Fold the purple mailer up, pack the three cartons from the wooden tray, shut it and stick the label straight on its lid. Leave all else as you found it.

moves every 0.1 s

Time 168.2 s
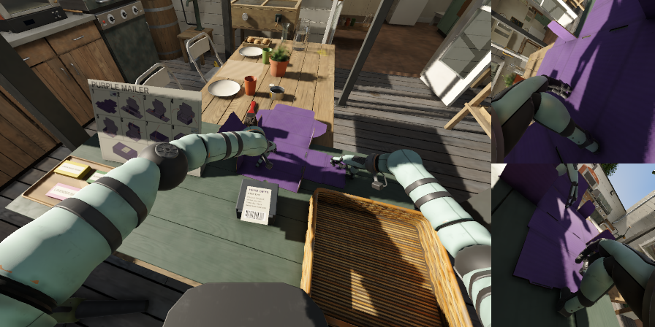C551 R588643356486598515432479570030t511509591i513567591m505536563e610596264 L519642372491599512433502426080t512512603i518409603m503412605e460569303 E500545

R494491503 Li500501501
R493486503t504503499 Lt502499501m502497502
R492483504500500501500t504504499 Lt503498501i499502501m502496502
R488480505500500502500t505504498
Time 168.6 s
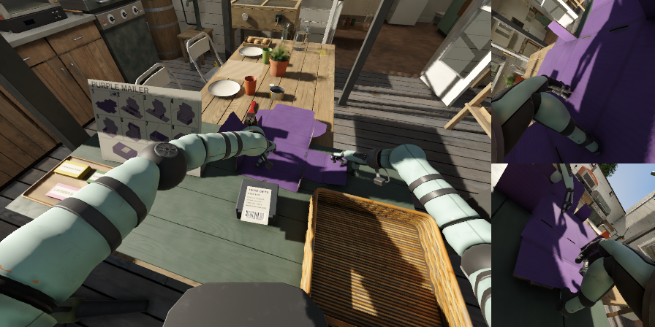C551 R587637357485598515432479570030t511509591i513567591m505536563e612594264 L519641372491599512433503426080t512511603i518411604m503412605e459568304 E500545

R485480507501500503500 Lm502495501
R482480508501500504500t505504498
R482481508501500504500 Lt504499500m503495500
R494487504500500500500t505503499
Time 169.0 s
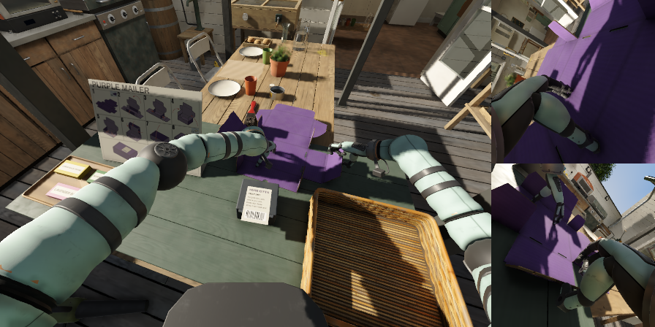C551 R582629359481597517432475569025t514514590i513567591m505536563e613591266 L520641372491599512433503426080t512511603i517411604m503411605e460568303 E500545

R509493498498500496500t504500499
R519505493498501496500t502499500 L498509497t503498501
R522517491 Lt503498501m502495500
R517526494500500500500t499498500
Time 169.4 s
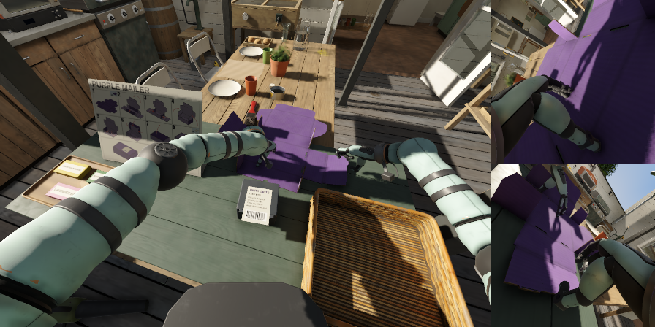C551 R590633356486598515432479570026t516513590i513567591m505536563e615590263 L520641372491599512433502426080t513511603i517411604m504411605e460568303 E500545

R509530497t497498501 Lm502495501
R501526500t497498501
R494518503 Lm502494501
R488509506
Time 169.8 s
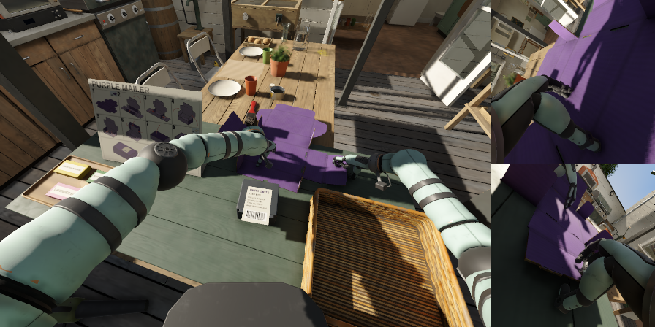C551 R590643356485598515432479570028t514511591i513567591m505536563e612595263 L520641372491599512433503426080t513511603i517411604m504411606e460568303 E500545

R484502508
R486499507 Lt503498500m501494500
R490496505
R493489504t499500500 Lt503497500m501493499
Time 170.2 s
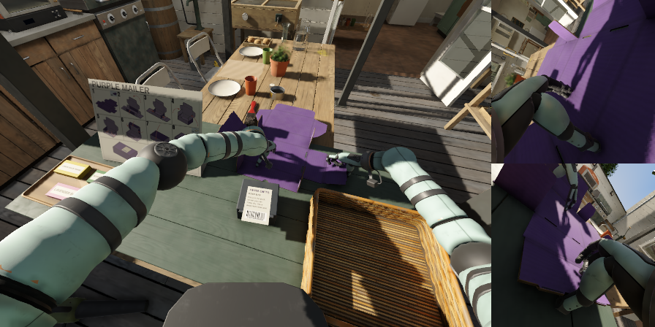C551 R585642358486598515432479570028t513511591i513567591m505536563e610596266 L520641372491599512433503426080t513511603i517411604m504411606e460568303 E500545

R494483503t499500500 Lt504497501
R494479504500500502500 Lt505496501
R493477504501500504500 Lt505495501
R491476504502500505500 Lt504494502
